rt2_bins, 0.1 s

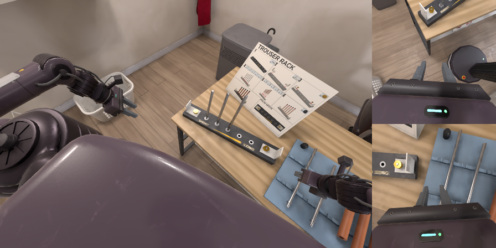R 436 -310 104, 41 6 -91, 13 -99 -1, 28. L 301 414 191, 35 -36 -87, -71 -71 0, 41. Base. Head 31 60. Camera 109 35 698, 43 26 -87, 51 -86 0

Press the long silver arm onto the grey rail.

0 123 107 126 127 145 116 191 128 128 128 128 128 128 160 128 128 128 128 128
